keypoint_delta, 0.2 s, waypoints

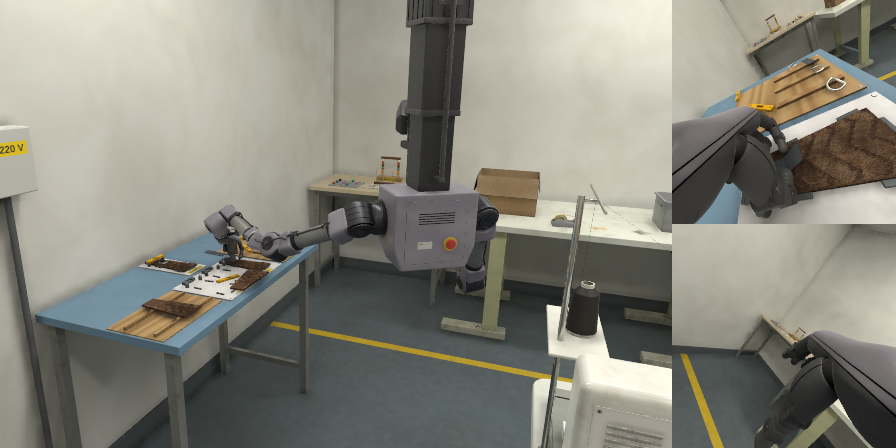R 470 642 2256, -11 88 46, -21 -47 86, 96, tips 15 -12 123, 26 105 124, 5 106 125, -16 106 122, -40 102 103. L -410 759 2046, 14 99 -1, -18 1 -98, 13, tips 15 -26 109, 22 -62 111, 5 -45 63, -12 -43 56, -28 -40 51. Base. Camera 773, 0 28 96, 100 -1 0

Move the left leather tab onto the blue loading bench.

Rt500500500 L500500500498500490502500509t501508500i501491499m500501509r500501504l500501504 B500500500
